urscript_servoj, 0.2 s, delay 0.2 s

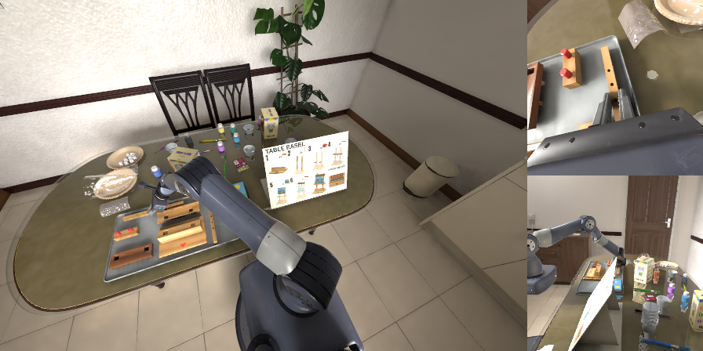R joints -37 79 45 57 43 -95, 546 522 24, -3 70 -72, 100 4 0, 15. Torso joints 509. Base. Camera 14 132 769, 60 -19 -78, -29 -96 0
servoj([-0.6406, 1.3868, 0.7864, 1.0034, 0.7478, -1.6611])
rq_move(220)
set_torso([0.509])
set_base([0.000, 0.000, 0.0000])

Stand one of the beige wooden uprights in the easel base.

servoj([-0.6415, 1.3572, 0.8020, 0.9875, 0.7555, -1.6462])
rq_move(255)
set_base([0.000, 0.000, -0.0005])
